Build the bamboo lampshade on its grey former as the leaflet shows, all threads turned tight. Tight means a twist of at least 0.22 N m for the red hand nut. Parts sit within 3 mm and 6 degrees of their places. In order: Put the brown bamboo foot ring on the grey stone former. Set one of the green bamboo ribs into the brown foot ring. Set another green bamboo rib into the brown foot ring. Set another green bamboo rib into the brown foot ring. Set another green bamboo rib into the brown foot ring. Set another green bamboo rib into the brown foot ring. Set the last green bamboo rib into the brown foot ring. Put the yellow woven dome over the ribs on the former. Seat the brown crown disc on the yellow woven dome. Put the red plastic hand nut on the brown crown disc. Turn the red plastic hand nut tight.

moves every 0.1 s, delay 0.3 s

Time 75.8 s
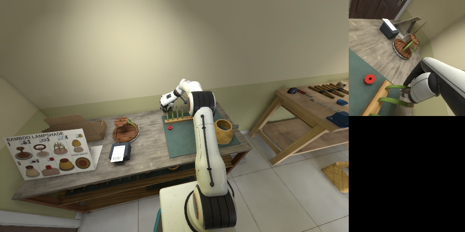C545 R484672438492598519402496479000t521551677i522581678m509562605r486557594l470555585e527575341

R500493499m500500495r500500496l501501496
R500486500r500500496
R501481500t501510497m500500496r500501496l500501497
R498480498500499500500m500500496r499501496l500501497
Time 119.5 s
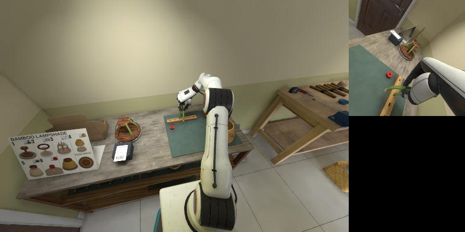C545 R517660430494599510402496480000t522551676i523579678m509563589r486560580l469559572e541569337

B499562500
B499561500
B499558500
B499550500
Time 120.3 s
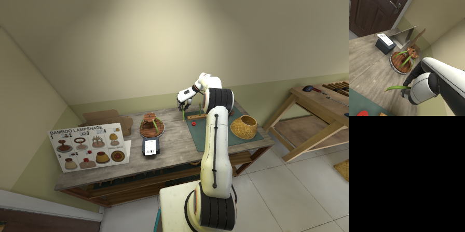C545 R518660430494599510402497480000t522551676i523579678m509563589r486560580l469559572e540569337

hold
hold
hold
R490489493496505496500
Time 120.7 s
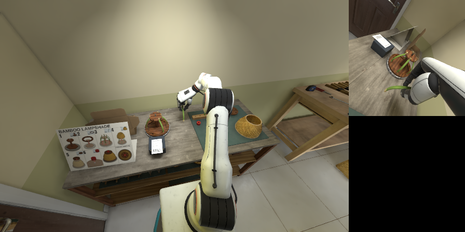C545 R518660430495599510402497480000t522551676i523579678m509563589r486560580l469559572e542569337

R479478488491510491500
R470469485490514487500
R467467486490517484500
R466465489492519483500
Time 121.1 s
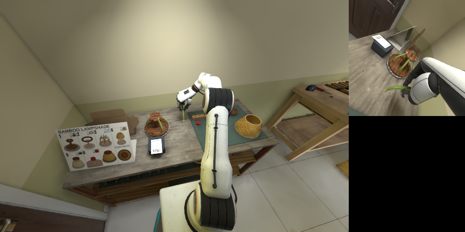C545 R515657428498600506401499485000t522551676i523579678m509563589r486560580l469559572e538566335

R465465492494521484500
R464466495497523485500
R465469497500523485500
R465471499503524486500
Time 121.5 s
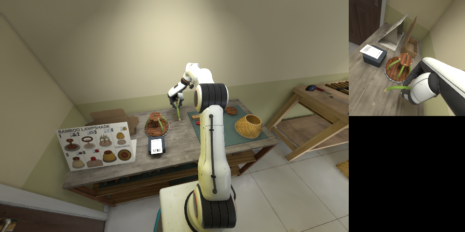C545 R504645423519598491402519507000t522551676i523579678m509563589r486560580l469559572e530560330

R465474501505525488500
R466477503506526490500
R466481504507526492500
R467485505508525493500
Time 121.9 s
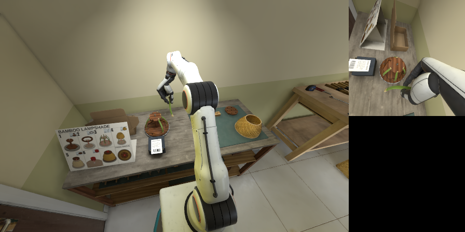C545 R488630421536591479421542544000t522551676i523579678m509563589r486560580l469559572e517556324

R468489505508525494500
R469494505509526495500
R471498506510526495500
R473502506510526496500
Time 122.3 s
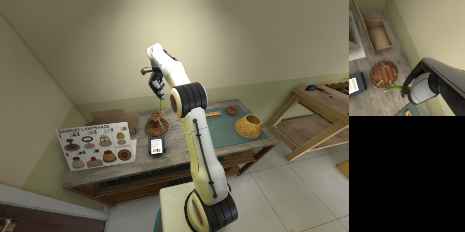C545 R473622423536589473450543575000t522551676i523579678m509563589r486560580l469559572e508558324

R475508506510525497500
R477514505510525497500
R480517504510525497500
R483522503509526497500
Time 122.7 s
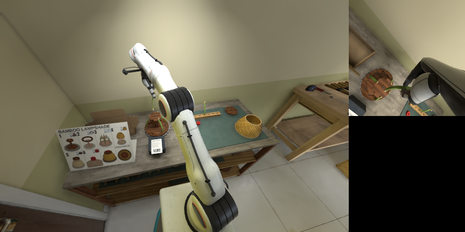C545 R461621426531591472483534592000t522551676i523579678m509563589r486560580l469559572e501563324

R486527502510526497500
R490533501510525496500
R494535499510525496500
R498540496509525496500
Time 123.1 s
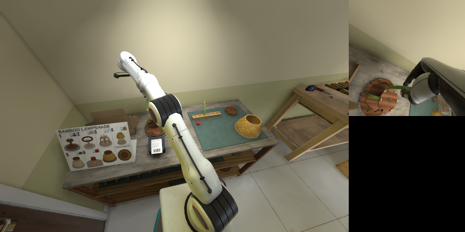C545 R451629429523594475522520595000t522551676i523579678m509563589r486560580l469559572e491572327

R502541494508523496500
R505537494506518496500
R506529493504512497500
R506520494501506498500
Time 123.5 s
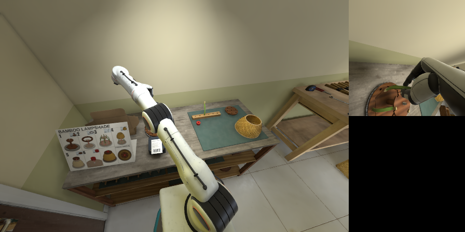C545 R447644429519596482558504581000t522551676i523579678m509563589r486560580l469559572e483585329

R505511495t502510497i501492497m500501500r500501499
R503505497
R502501498500500500500
hold
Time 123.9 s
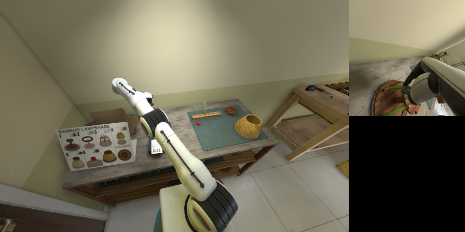C545 R448658427519597485573496568000t522551676i523579678m509563589r486560580l469559572e480592331

hold
hold
hold
R503498499
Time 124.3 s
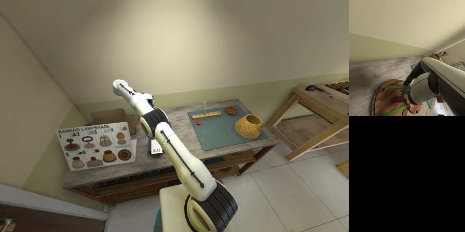C545 R449659427520597484573496568000t522551676i523580678m509564589r486561579l469559572e480591330

R503498500
hold
hold
hold
Ri501492498l501499501
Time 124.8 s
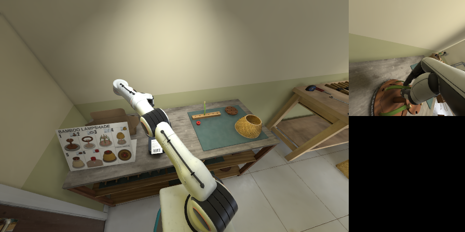C545 R449659427520597484573496568000t522551676i523580678m509564589r486561579l469559572e480591330

hold
hold
Ri501491497l501500502
hold
Rl501499501
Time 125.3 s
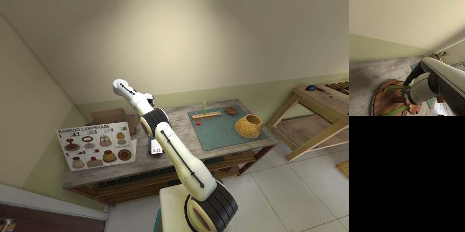C545 R449659427520597484573496568000t522552676i523580678m509564589r486561579l469559573e480591330

hold
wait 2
R503503499501501500500
R503508498502502500500
R503510498503502501500
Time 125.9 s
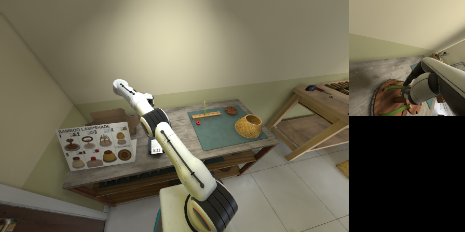C545 R449659427520597484573496568000t522552676i523580678m509564589r486561579l469558574e480591330

R503508499503502501500
R504506499
R503504499
R503502499
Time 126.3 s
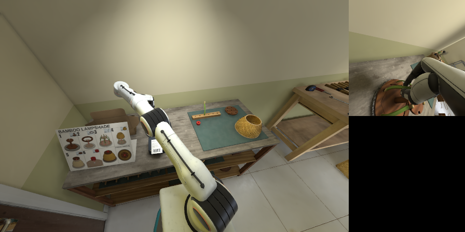C545 R450662427519597486574495567000t522552676i523580678m509564589r486561579l469558574e481590330

R503502499
R503502499
R503502499
R502502499
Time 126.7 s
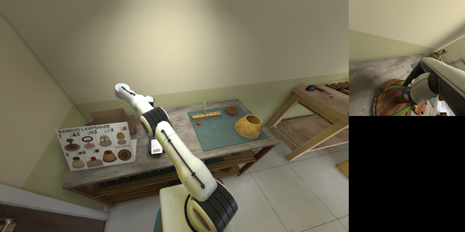C545 R450665427519597487575494566000t522552676i523580678m509564589r486561579l469558574e481589330

R501502499
R501501499
hold
hold
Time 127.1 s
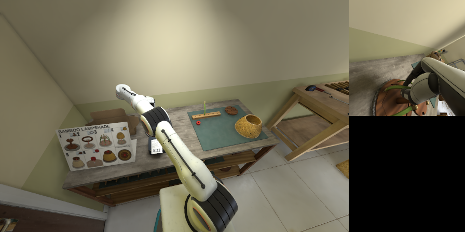C545 R451666427519597487575494566000t522552676i523580678m509564589r486561579l469558574e481589330

hold
R502501497502500501500
R503503495503500501500
R503503494504500501500
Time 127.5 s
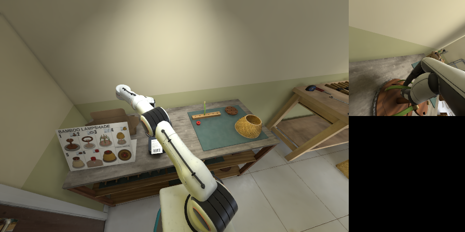C545 R451667427519597487575494566000t522552676i523580678m509564589r486561579l469558574e481589330

R503503495503500501500
R505503497501500503500
R506501499499500504500
R505501498500500502500
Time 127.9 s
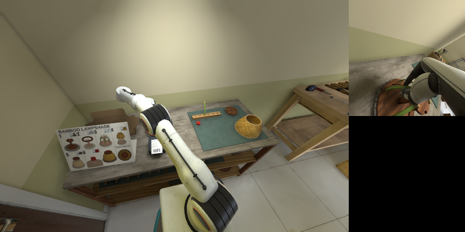C545 R451668426517598492575492566000t523552676i523580678m509564589r486561579l469558574e482584328

R502501497502500500500
R501500497l500499501
hold
hold
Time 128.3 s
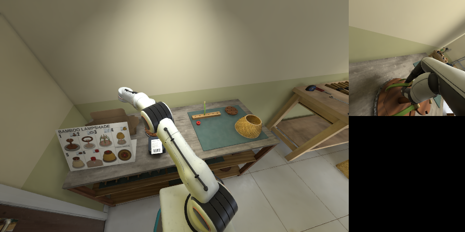C545 R452669426514599492575494566000t524557675i524575676m509564589r486561579l469558574e484580327

R502499499l501499501
hold
hold
Rt498491502i499509502m500498512r500497510l501499509
Rt498490502i499511502
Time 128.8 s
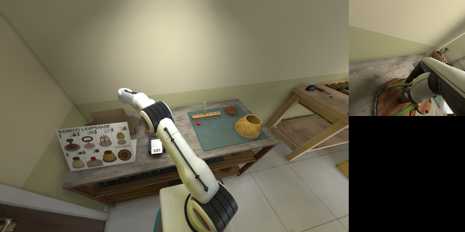C545 R452670425514599493575493566000t524557674i524575676m509564589r486561579l469556575e484579327

hold
Ri499504500m500500503r500500503
Rm499500504r500500503l501500501
Rm499500505r500500503
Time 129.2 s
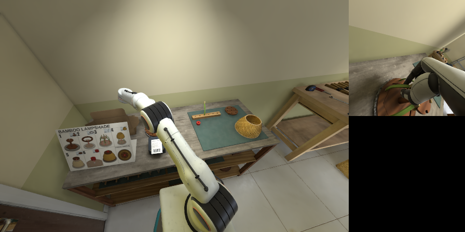C545 R452670425514599493575493566002t522549676i523584678m509562599r486558588l469555583e484579327

Rm499500506r500500503
Rm500500506r500499502
Rm500501506r500499502
hold
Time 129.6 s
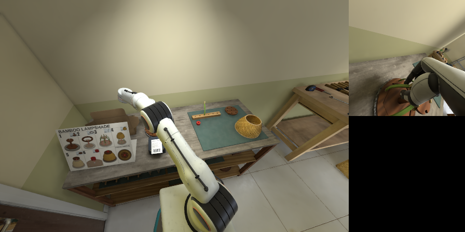C545 R452669425514599494575493566005t522547676i522586678m509562603r486558592l470555584e484579327

R501502500
R499501503497500498500
R496501506494500495500
R495502504496500496500
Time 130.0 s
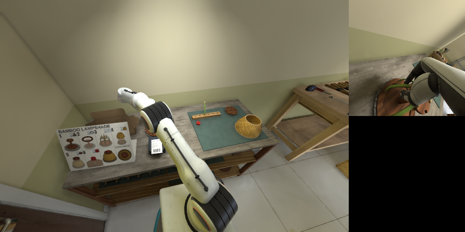C545 R452669426515599494575493566005t522547676i522586678m509562606r486557594l470555584e484579327

R497503499499500498500i500498500
R500499496502500499500i500499500m500500498
R501498495503500499500m500499497
R501499495503500500500m500499497
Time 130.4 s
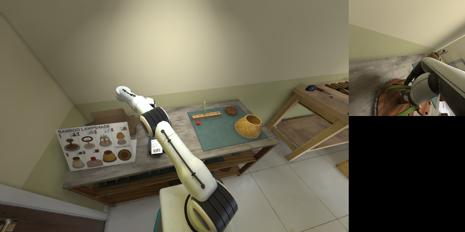C545 R451669427520597488575493566006t522547676i522586678m509562609r486557594l470555584e481589330

R501500495503500500500
R501500495503500500500m500500499
R501500495503500500500
R501500496502500500500
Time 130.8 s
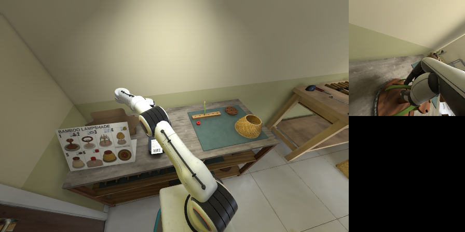C545 R451669426520598492575489565005t522547676i522585678m509562606r486557594l470555584e481586328

R502501496502500501500
R503501497
R504501498500500502500m500499501
R504501500499500503500
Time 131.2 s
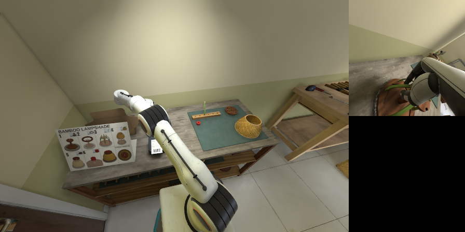C545 R450669425520598497575487565006t522547676i522586678m509562604r486557594l470555584e481582326

R504500500
R504500500499500501500m500500502
hold
Rm499500503
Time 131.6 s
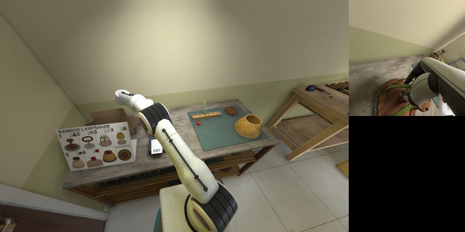C545 R451669425518598496575489565005t522547676i522586678m509561604r486557594l470555584e482580326

R501501499m499501503
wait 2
R499500503497500498500
R496500506495501495500
R495501503497501495500
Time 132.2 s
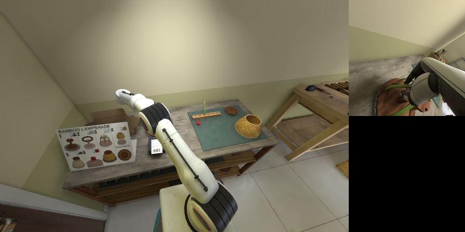C545 R451669425518598496575490565005t522547676i522586678m508561605r486557594l470555584e482580326

R496501497501500496500m501500500
R500498494504499499500m500500499
R503499494505499502500
R504499495504500502500m500500499
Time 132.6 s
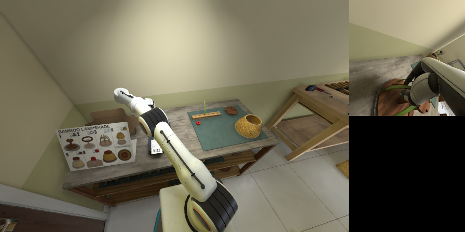C545 R450669426524597491575488565005t522547676i522586678m508562607r486557594l470555584e479590328

R503500495503500502500
R502500497
R503499498500500502500
R503499500499500502500
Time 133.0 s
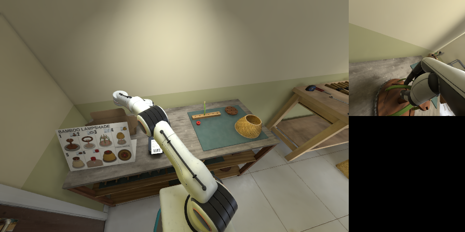C545 R450669424523597497575485565006t522547676i522586678m509562606r486557594l470555584e480584326

R503498501499500502500
hold
Ri500499499
R502499499
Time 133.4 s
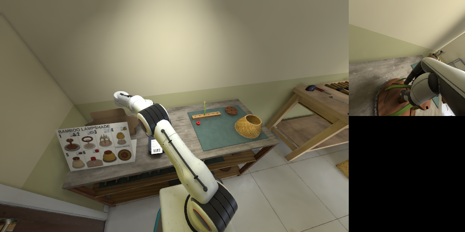C545 R451670424520598498575486565006t522547676i522586678m509562606r486557594l470555584e481581325

hold
hold
Ri500501501
R501496499
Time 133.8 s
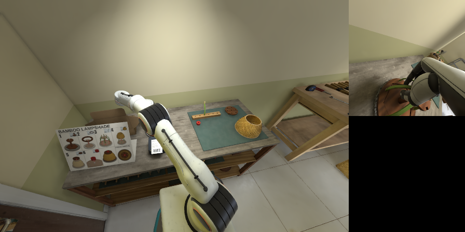C545 R451670424519598497575487565005t522547676i522585678m509562606r486557594l470555584e482580325

R498484500
R498470502
R508462508500502501500
R523462514499505502500
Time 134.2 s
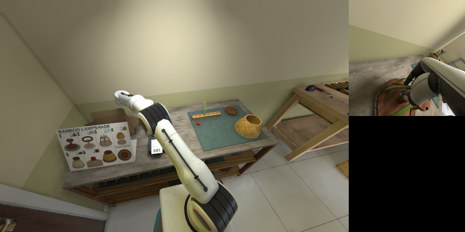C545 R451668424519598497575487565005t522547676i522586678m509562606r486557594l470555584e482580325

R539471520499507502500
R551481524499508502500
R558489524499509501500
R559492521499509501500
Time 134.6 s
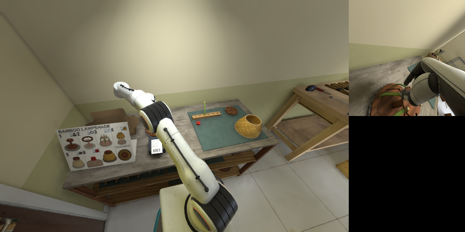C545 R455655428518598497577488562005t522547676i522586678m509562606r486557594l470555584e485577326

R559495518499508501500
R561496518499507501500
R561499516499507501500
R561500515499508501500
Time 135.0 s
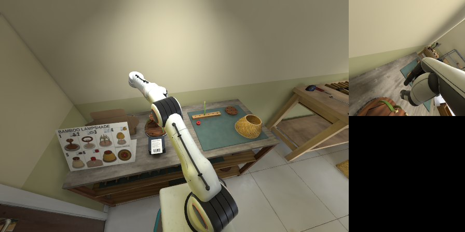C545 R478649438514599492585492552005t522547676i522586678m509562606r486557594l470555584e494577332

R561502514500507500500
R562503514500506500500
R562503513501506501500
R562503512501507501500
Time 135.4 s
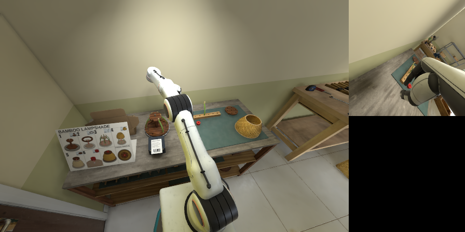C545 R507649446511599488591495541005t522547676i522586678m509562606r486557594l470555584e508578339

R562503511502506501500
R561504510503506500500
R561503509503506500500
R559504508503505500500
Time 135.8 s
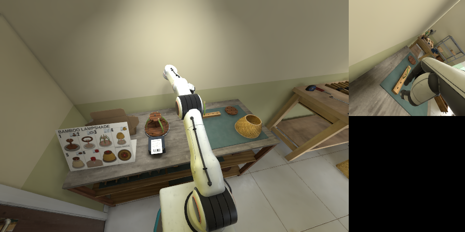C545 R531650451508599488594496533005t522547676i522586678m509562606r486557594l470555584e517580343

R554508506503504500500
R543512504504504500500
R524517500
R507518498
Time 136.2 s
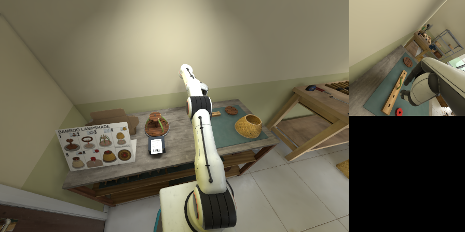C545 R560653456505599490597497524005t522547676i522586678m509562606r486557594l470555584e531586347

R499510498
R499503499
hold
hold
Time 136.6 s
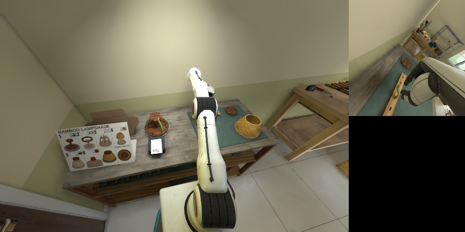C545 R570660457505600493598497521005t522547676i522586678m509562606r486557594l470555584e534586347

hold
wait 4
R498499498
hold
hold
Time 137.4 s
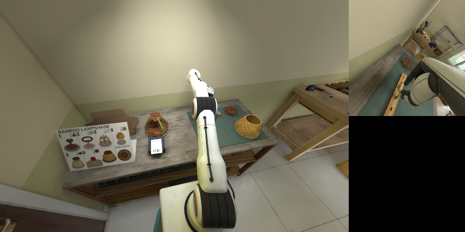C545 R570661457505600493598496521005t522547676i522586678m509562606r486557594l470555584e534586347

hold
R503513497500501499500
R506527496
R505530496500501499500
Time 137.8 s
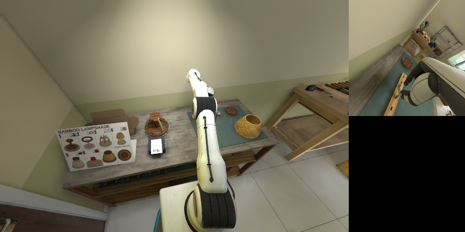C545 R569661457506600493598496521005t522547676i522586678m509562606r486557594l470555584e533586347

R503521497
R501511497501500500500
hold
hold
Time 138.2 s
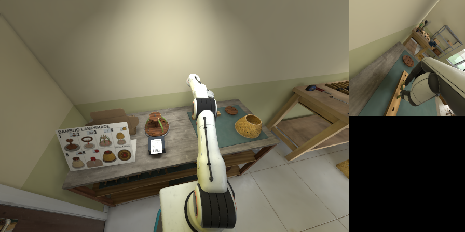C545 R571670456507600493598495520005t522547676i522586678m509562606r486557594l470555584e534588348

hold
Rt500502500i500496500
Rt500504500i501494500
Rt500504500i501494500
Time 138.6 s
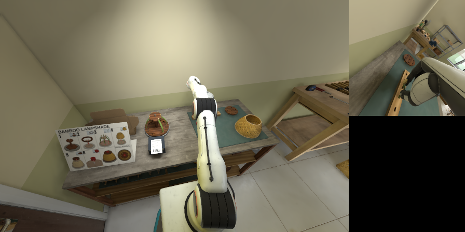C545 R571673456507600493598495520005t522547676i522586678m509562606r486557594l470555584e534588348

Rt500504500i501494500
Rt500501500i500497499
Rt500504499i500494498m500500498r500500498l500501499
Rt500509497i501491496m500499495r500500496l501500496
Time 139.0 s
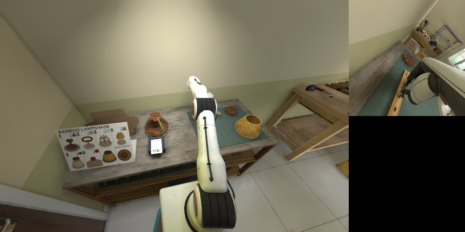C545 R571673456507600493598495520000t522550677i523581679m509562606r486557594l470555584e534588348

Rt501510497i502491497r500500496l501501496
R500498499t501511497i502490497m500500495r500500496l501501496
R500492499m500500495r500500496l501501496
R499485500r500500496
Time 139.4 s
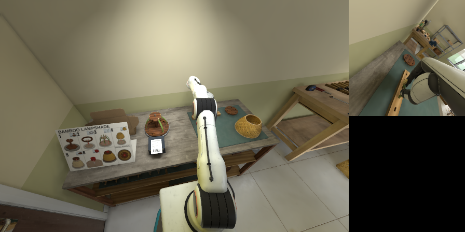C545 R571673456507600493598495520000t521551677i523579678m509562602r486557591l470555582e534588348

R499480500m500500496r500501496l500501497
R497480498m500500496r500501496l500501497
R486479493499502500500
R472479487498505500500m500500496r499501496l500501497
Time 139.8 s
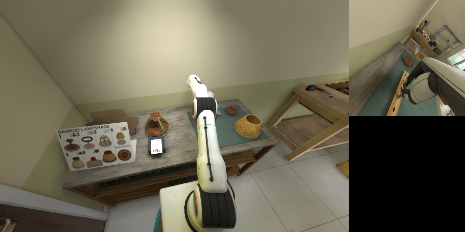C545 R571668456507600494598495520000t522551677i523580678m509562597r486557586l470557577e534586347

R459480480498506500500
R451481473497507501500m500501497r499502498l500501498
R447481468497508501500
R448482467496508501500m500502498r500502499l500501499
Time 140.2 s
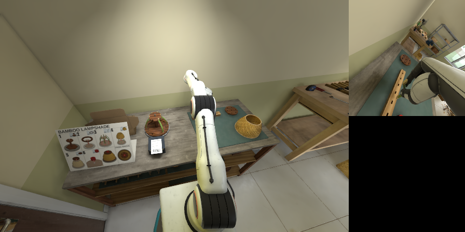C545 R563660453506600492599495515000t522551677i523579678m509562592r486558582l470558574e531583346

R449482466496508501500
R451481466496508501500
R451481464497508501500
R450482464497507501500
